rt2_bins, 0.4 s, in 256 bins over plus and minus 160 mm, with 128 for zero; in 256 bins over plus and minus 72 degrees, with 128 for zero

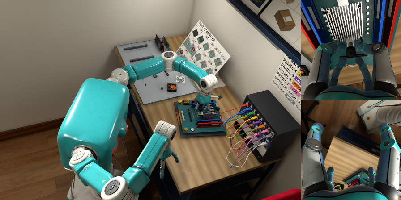R 367 -176 241, 0 -1 -100, -24 97 -1, 126, tips 0 -73 123, 72 0 123, 0 72 123, -72 0 123. L 534 302 98, 0 0 -100, 79 -61 -1, 35, tips 0 24 123, 24 0 123, 0 -24 123, -24 0 123. Base. Camera 388 -826 1326, -9 67 -73, 98 19 5

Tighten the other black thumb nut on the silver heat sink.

0 128 128 128 128 128 128 0 128 128 128 128 128 128 128 128 128 128 128 128 128 128 128 128 127 216 250 128 115 122 110 128 119 128 147 119 146 128 119 128 128 128
